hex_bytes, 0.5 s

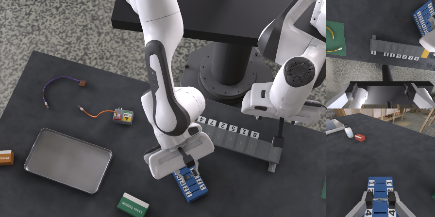R 41 1491 412, 39 52 -76, -89 0 -46, 25. L 277 1305 518, 0 100 0, -99 0 16, 80. Camera 1573, -2 92 39, 100 3 0

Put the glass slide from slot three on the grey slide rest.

8E27FB779800800800BBF800800800800800800000
